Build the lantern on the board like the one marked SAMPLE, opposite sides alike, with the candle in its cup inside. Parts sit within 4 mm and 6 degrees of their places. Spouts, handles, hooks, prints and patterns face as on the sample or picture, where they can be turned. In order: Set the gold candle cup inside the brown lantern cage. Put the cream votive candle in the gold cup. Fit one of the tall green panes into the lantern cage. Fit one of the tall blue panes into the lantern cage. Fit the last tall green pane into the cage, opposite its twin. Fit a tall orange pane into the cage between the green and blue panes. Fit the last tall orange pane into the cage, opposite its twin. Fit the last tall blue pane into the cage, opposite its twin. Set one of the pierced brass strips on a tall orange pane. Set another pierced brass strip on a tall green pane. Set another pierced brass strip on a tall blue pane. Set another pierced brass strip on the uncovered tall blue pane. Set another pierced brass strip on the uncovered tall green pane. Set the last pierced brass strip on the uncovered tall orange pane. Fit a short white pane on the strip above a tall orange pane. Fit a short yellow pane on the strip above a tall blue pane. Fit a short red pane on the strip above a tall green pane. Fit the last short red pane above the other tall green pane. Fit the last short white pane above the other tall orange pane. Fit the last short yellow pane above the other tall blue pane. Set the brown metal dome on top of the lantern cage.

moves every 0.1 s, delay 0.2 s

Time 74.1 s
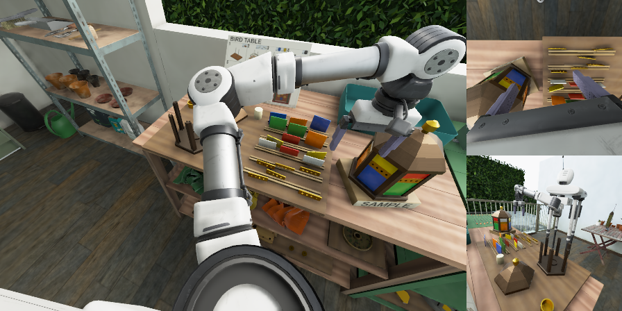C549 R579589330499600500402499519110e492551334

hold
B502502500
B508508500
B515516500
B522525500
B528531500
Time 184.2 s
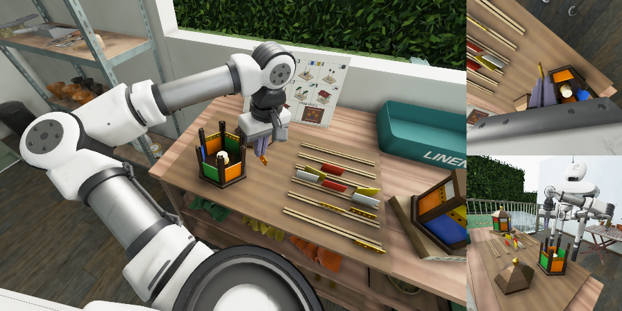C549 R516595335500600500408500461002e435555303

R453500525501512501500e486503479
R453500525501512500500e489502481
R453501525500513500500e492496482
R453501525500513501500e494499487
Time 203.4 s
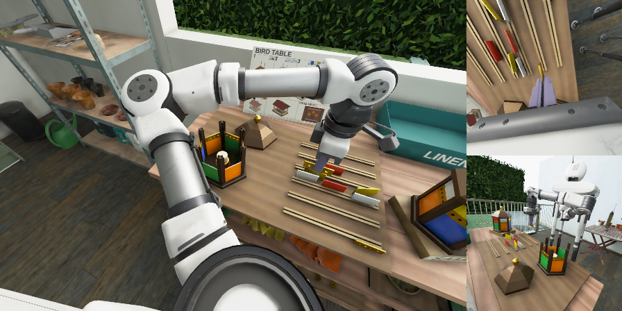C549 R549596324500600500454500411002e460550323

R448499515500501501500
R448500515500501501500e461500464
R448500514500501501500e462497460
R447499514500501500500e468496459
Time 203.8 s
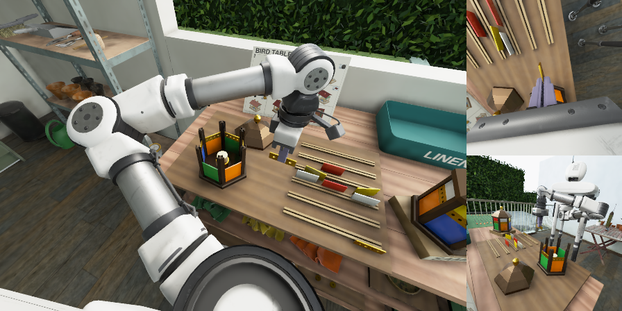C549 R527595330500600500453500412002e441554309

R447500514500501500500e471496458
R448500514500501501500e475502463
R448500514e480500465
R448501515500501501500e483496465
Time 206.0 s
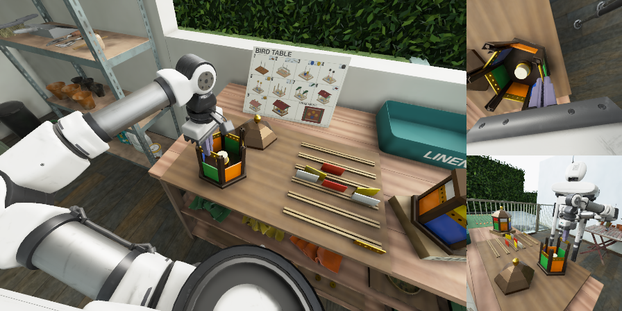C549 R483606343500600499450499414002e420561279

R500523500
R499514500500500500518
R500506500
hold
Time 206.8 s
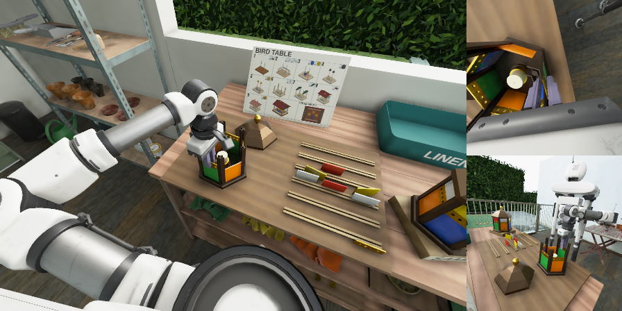C549 R483617343500600499450499414020e419566279

hold
R500492500
R500483500
R500469500
R503460498500499500500
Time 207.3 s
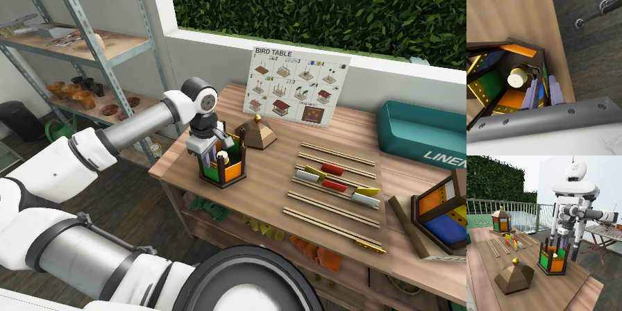C549 R483613343500600499450499414020e419564279

R516461492
R530469485
R541483480500499500500
R547495477
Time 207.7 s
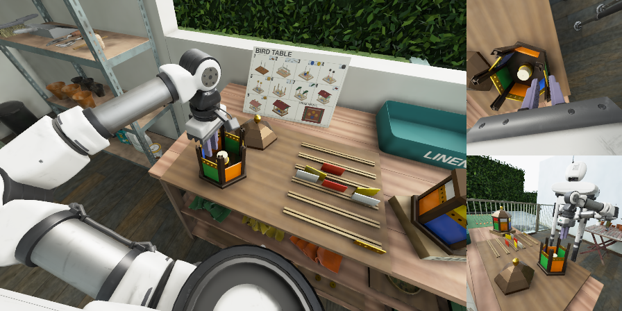C549 R489598339500600499451500413020e422555281

R549500476
R549500476499499499500
R549500476e521481524
R549500476500499500500e525481527
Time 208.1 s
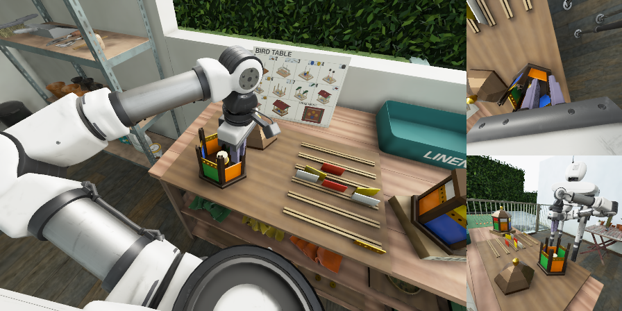C549 R509596329500600499452499412020e429549290

R548500475500499500500e528495536
R549500475e531501540
R549501476499499499500e537504543
R548502476e542501540
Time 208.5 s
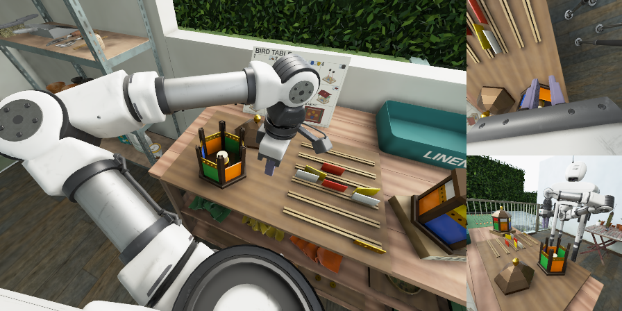C549 R530596318500600500453499412020e441544304

R548503476500499500500e548505541
R548504476500499500500e551499535
R548506476e554501531
R548508476500499499500e557504528
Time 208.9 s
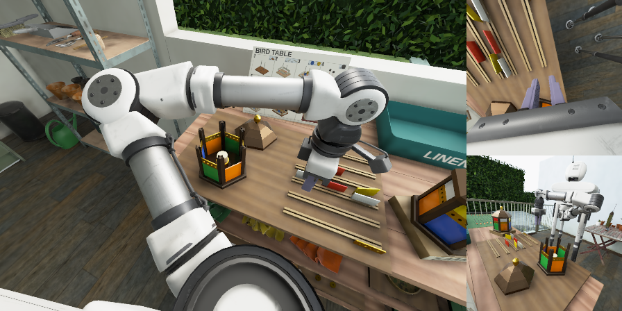C549 R550598308499600500454499411020e461545321

R547510476500499499500e559505523
R547512476500499500500e561510521
R545516477500499500500e560510515
R544521478e556506509
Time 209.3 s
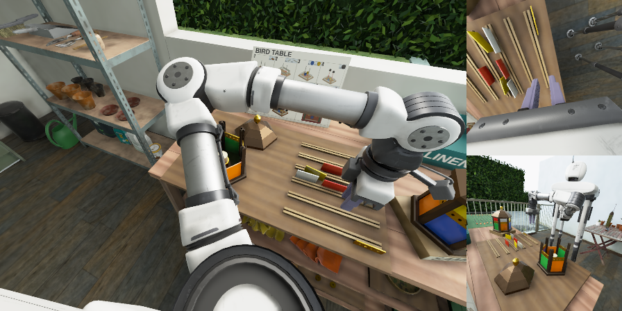C549 R570602298499600500456499410020e487547332

R541527479500499499500e552505504
R537533481e547507501
R528540486500499500500e539514501
R519543491
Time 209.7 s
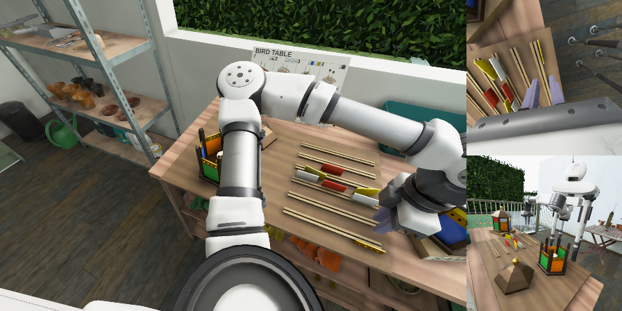C549 R588613289499600500457499410020e510550334

R510536496500499499500
R503525499
R500513500
R500506500
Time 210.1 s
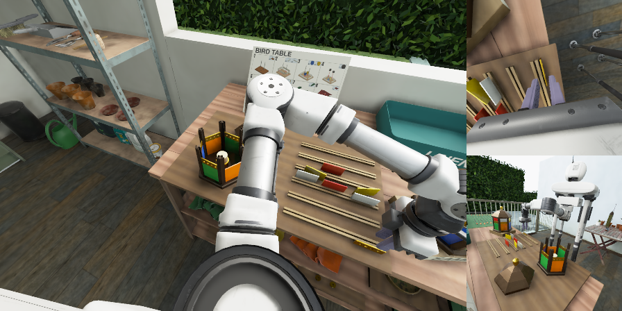C549 R593628286499600500458499409020e519556335

hold
hold
hold
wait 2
R499505501
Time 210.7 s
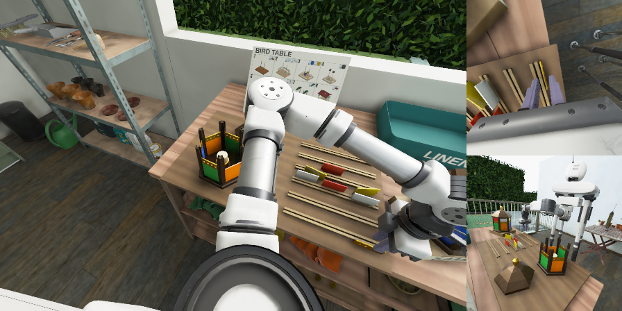C549 R593629286500600500458499409020e519557335

R499511501501500500500
R499515501
R499516501
R499514500
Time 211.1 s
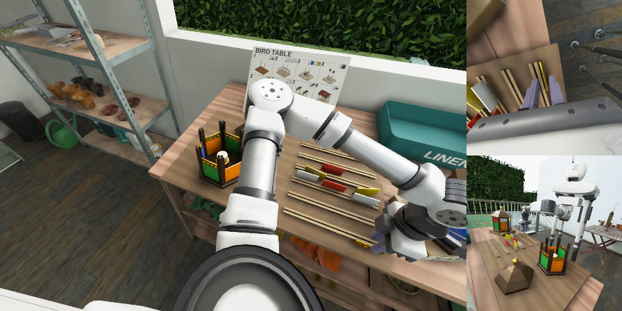C549 R593632286500600500458500409020e519558335

R500511500
hold
hold
R500500500
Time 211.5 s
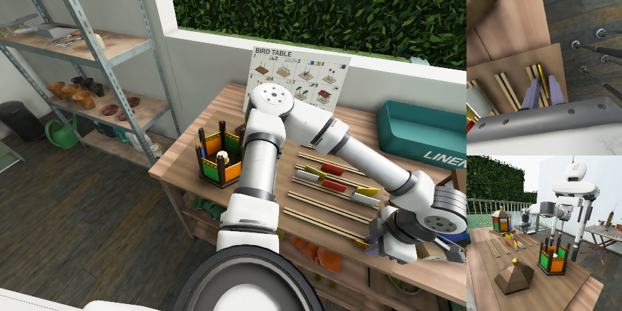C549 R593638286500600500458500409020e520561336

R500500500500500500480
hold
hold
hold
hold
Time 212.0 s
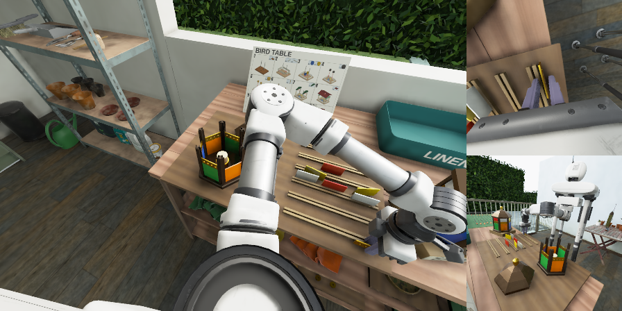C549 R593638286500600500458500409005e520561336

hold
R500496500
R500488500500499500500
R499476501500497500500
R497464502500494500500
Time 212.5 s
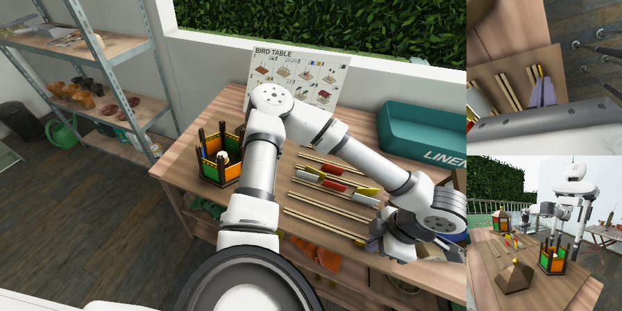C549 R593637286500600500458500409002e519560336

R491456505500491500500
R484453509499489500500
R477456513499489501500
R470461517500488501500
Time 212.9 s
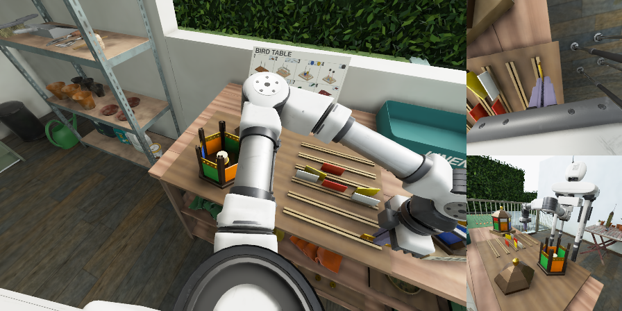C549 R590621288500600501468500405002e511551334

R466467520500488500500e455500499
R462472523500489500500e452514501
R459478526500489501500e451510496
R457483527500489501500e447504490
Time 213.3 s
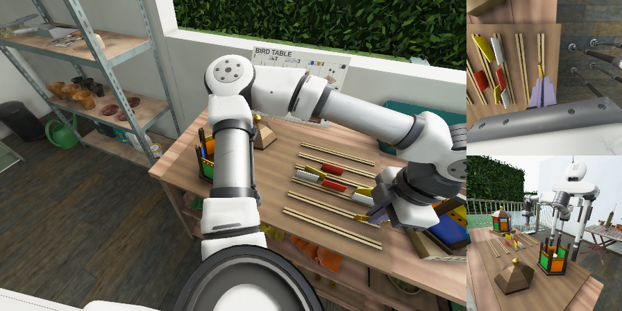C549 R579606295500600500483500401002e497547333

R456486526500489501500e445501485
R455489527500489500500e445497478
R455492528500488500500
R454494527500489501500
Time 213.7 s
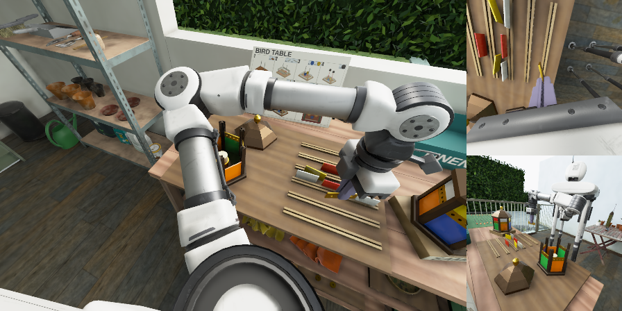C549 R559597307500600500501500400002e469550327

R454496527500489501500
R455497528500489500500
R454498528500489500500e462505469
R454499528500489501500e465502468
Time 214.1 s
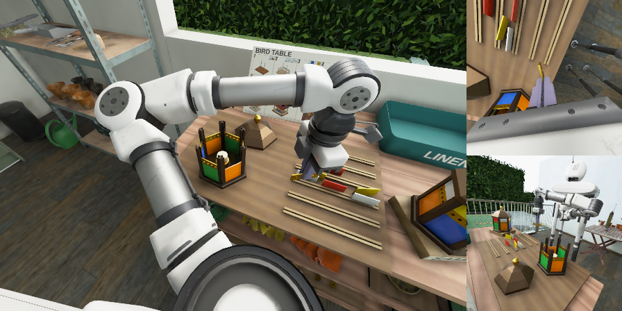C549 R539595319500600500518500402002e448554316

R454500528500488501500e469495465
R454500527500488501500e473491464
R454500527501489501500e478496469
R455501527501489500500e481505475
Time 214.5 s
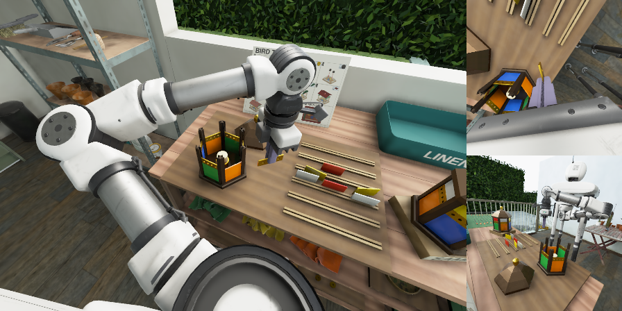C549 R520595331500600499535499406002e434552301

R463504523500491500500
R475507515500494501500
R487507508500496501500
R495504503
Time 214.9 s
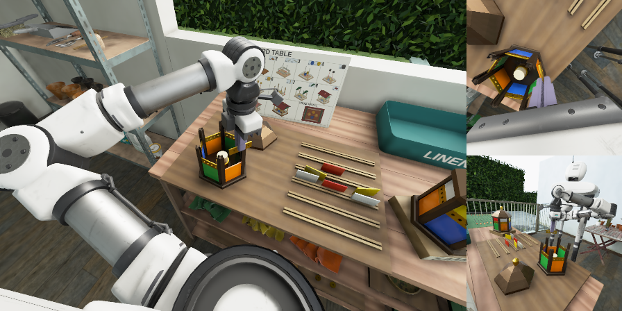C549 R503596341500600499548499412002e428555293

R498502501
hold
hold
hold
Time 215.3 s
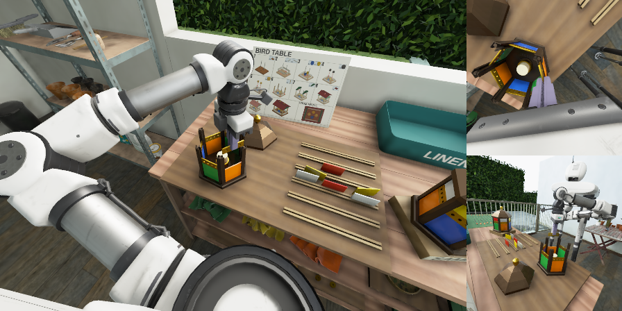C549 R500598343499600499550500414002e428556292

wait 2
R500503500
R500507500
R499510500
R499511500
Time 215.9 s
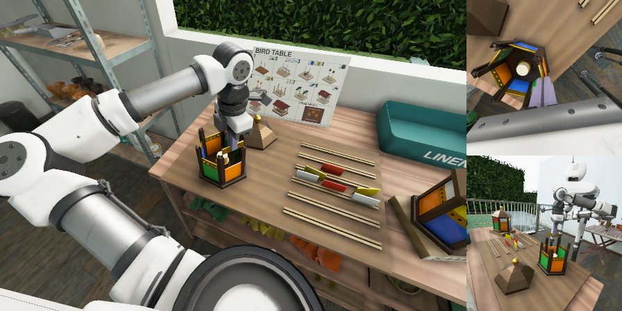C549 R500599343499600499550500413002e428556293

R500516500501500500500
R500522500
R500528500
R500530500
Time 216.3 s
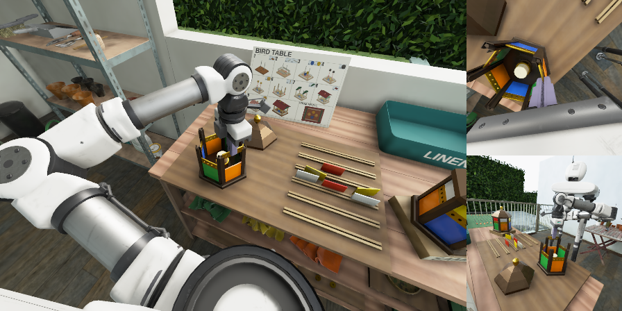C549 R500606343499600500550500414002e426560292

R500524500
R500515500500500500518
R500507500
hold
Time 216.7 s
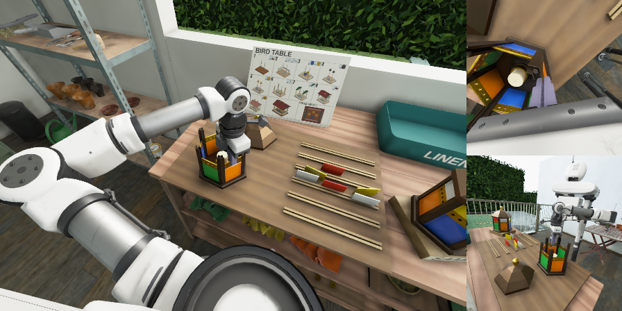C549 R500616343499600500550500413002e426565293

hold
hold
hold
hold
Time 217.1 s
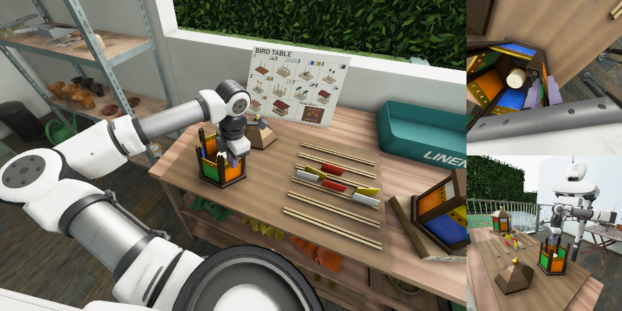C549 R500617343499600500550500413020e426565293

hold
R500492500
R500482500
R500469500500501500500
R503461500500504500500
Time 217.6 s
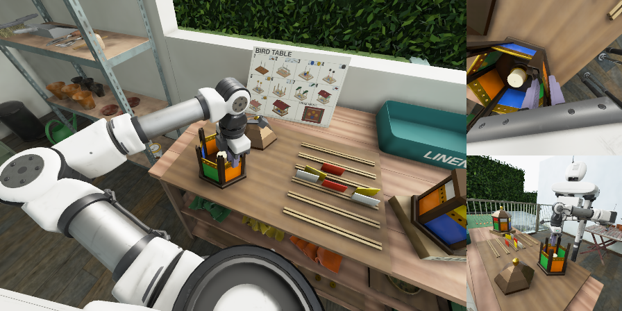C549 R500614343499600500550500413020e426564292

R517462500500509500500
R533469501500514500500
R545483501500517500500
R551495501499517500500
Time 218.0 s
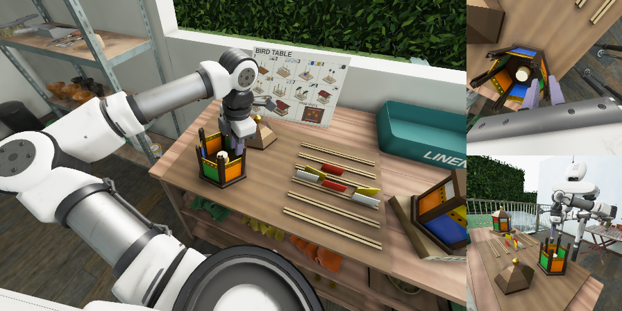C549 R507598343499600500539500408020e431555298

R553502501499516500500
R553505501500517499500
R552508501501517499500
R552511501500517500500
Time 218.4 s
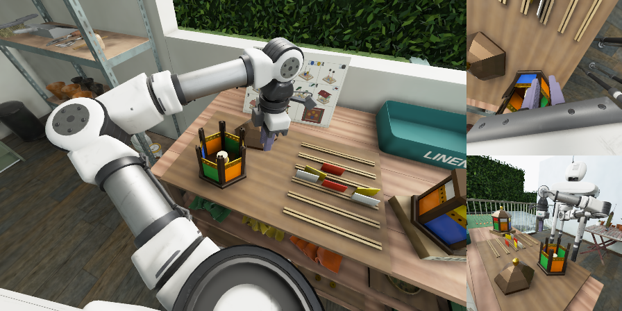C549 R529597343499600499515500401020e446553313

R551515501500516500500
R549520501500516499500
R544527500500517499500
R539533501501517500500
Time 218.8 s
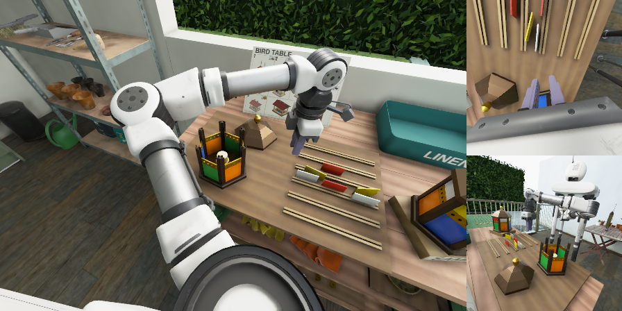C549 R551604343499600499490499401020e463555326

R530540501501517500500
R520544500500515500500
R510537500500511499500
R503525500501507499500
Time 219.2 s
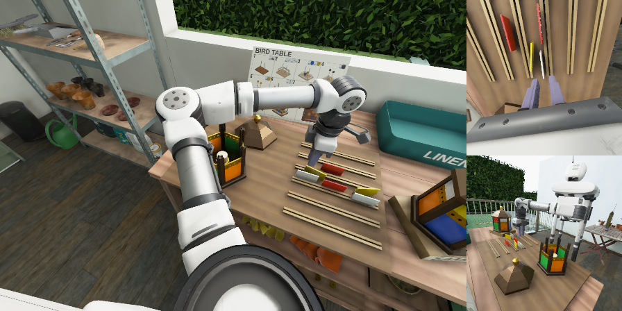C549 R564618343499600500468499405020e473561332

R500513500
R500505500
hold
hold
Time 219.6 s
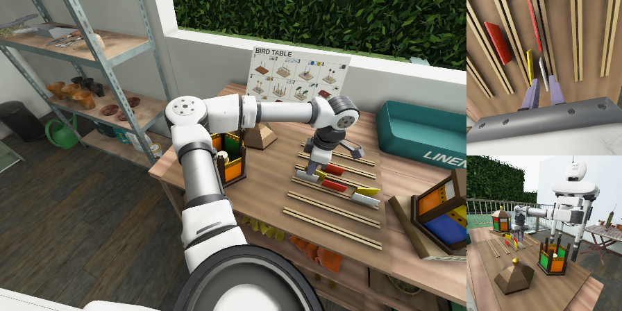C549 R566627343500600500460500408020e476567334

hold
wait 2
R500508500
R500516501499501500500
R500518501
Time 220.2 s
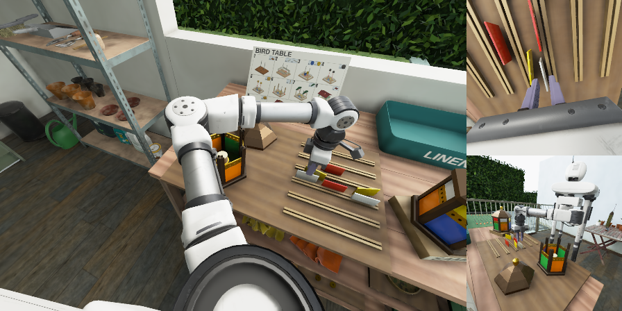C549 R565628343500600500460500408020e476568334

R500514500
R500508499
hold
hold
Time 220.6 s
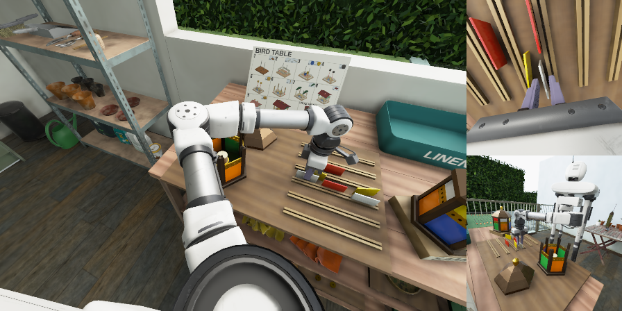C549 R566634343500600499459499409020e476571334

R499500500500500500480
hold
hold
hold
hold
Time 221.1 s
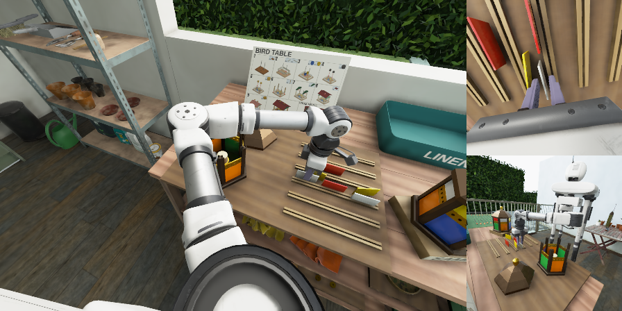C549 R565634343500600499459499409009e475571334

hold
R500499500
R500492501
R500482501500498500500e498494499
R498469501500494500500e498489498
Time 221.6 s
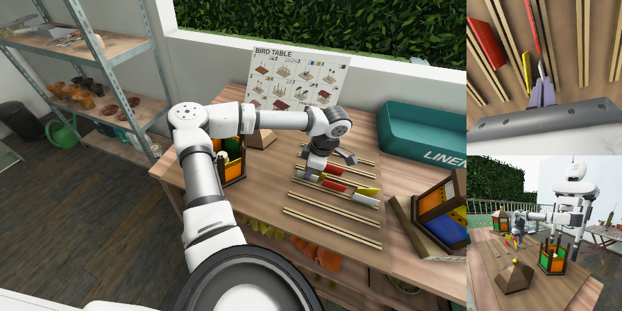C549 R565634343500600499459499409002e475570334

R494458502500490500500
R486453505500488500500
R478453508500487500500
R469458511500486500500
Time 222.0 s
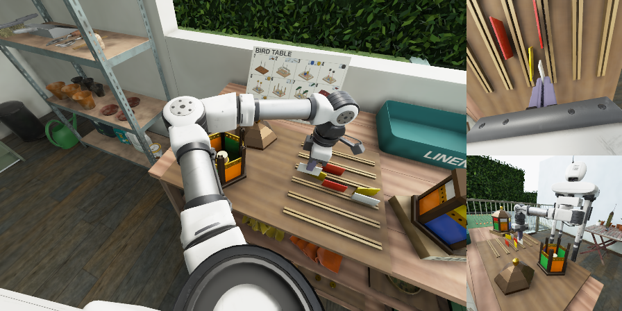C549 R564622344500600500467500406002e474565333

R463463513500486500500
R458470515500487500500
R455476516499487500500
R453481517499486501500
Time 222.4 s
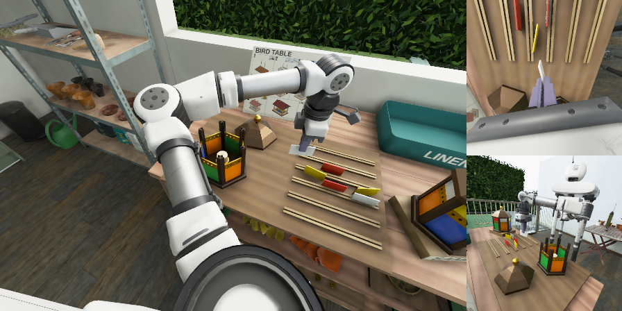C549 R550602349500600500489500401002e461555325

R451485518500486501500
R450488518500487500500
R449491518500487500500
R449494519500487501500
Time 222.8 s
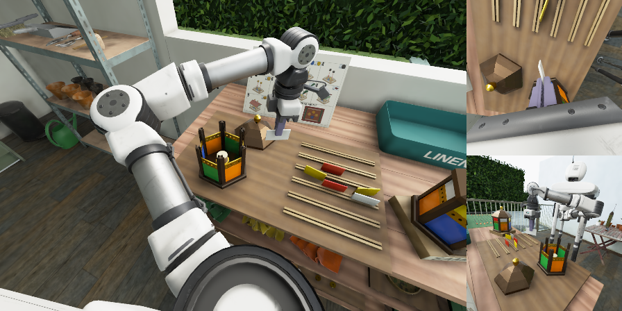C549 R532595356500600499507499400002e451553318

R449495519500487501500
R449497518500486501500
R449499518500486501500
R449501518500487500500
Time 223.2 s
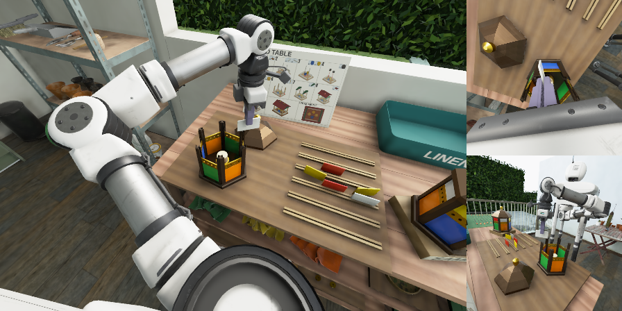C549 R510591364500600499526499403002e441553309

R452502517501488500500
R464505513501490501500
R479507508500493501500
R491506504
